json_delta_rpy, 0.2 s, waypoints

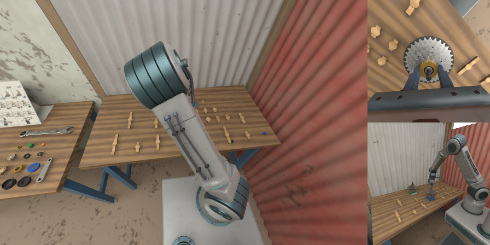R 490 93 150, 0 0 -100, -74 67 0, 38. Base. Head -7 52. Camera -2 142 733, 61 -7 -79, -12 -99 0

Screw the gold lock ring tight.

{"arm": {"position": {"x": -0.4, "y": -2.8, "z": -1.0}, "rotation": {"roll": -0.4, "pitch": -0.2, "yaw": -42.4}, "grip": 0.27}, "base": {"forward": -0.1, "left": 0.0, "turn_left": 0.0}}
